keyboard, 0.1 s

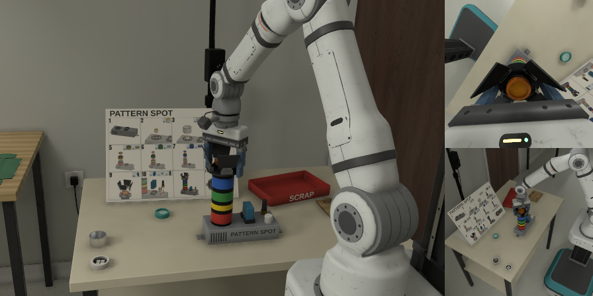R 21 464 1124, 0 100 0, -85 0 53, 85. Base. Camera 666, 1 34 94, 100 -4 0

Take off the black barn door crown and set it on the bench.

> r3 x10
